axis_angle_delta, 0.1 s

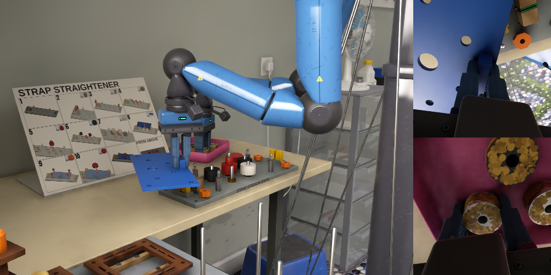R 496 -110 8, 1 0 -100, 6 -100 0, 44. L 335 292 105, 0 0 -100, -73 -68 0, 13. Base. Camera -185 1143 404, 46 -86 -24, -88 -47 0

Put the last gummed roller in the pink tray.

right position: 0.0 0.0 0.0; gripper: 5.3
left position: 0.0 0.0 0.1; rotation: 0.66 -0.75 0.00 0.2; gripper: 0.0
base: 0.0 0.0 0.0
